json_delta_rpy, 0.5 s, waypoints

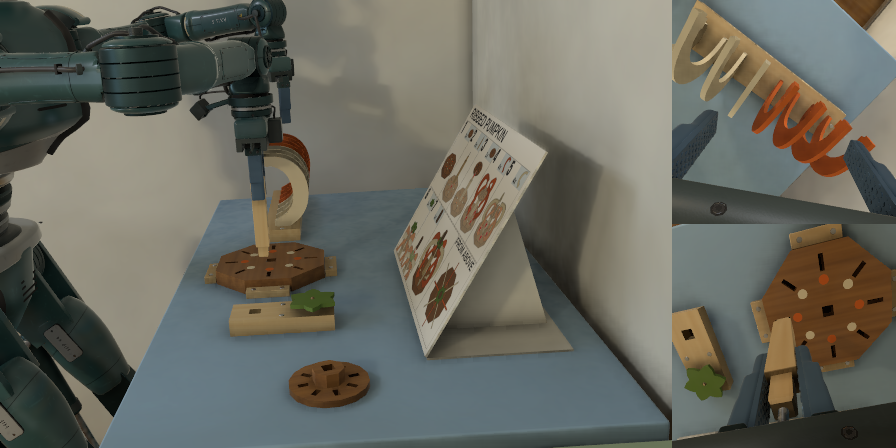R 434 -53 166, 0 -1 -100, -2 100 -1, 21. L 437 374 224, -1 0 -100, -41 91 0, 110. Base. Camera 558 -1210 455, 0 96 -29, 100 -1 -6

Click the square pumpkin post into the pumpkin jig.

{"right": {"position": {"x": 2.2, "y": 63.9, "z": -21.7}, "rotation": {"roll": 0.2, "pitch": -0.4, "yaw": 0.0}, "grip": 0.00}, "left": {"position": {"x": 0.1, "y": 0.0, "z": 0.0}}, "base": {"forward": 0.5, "left": -0.6, "turn_left": 0.0}}
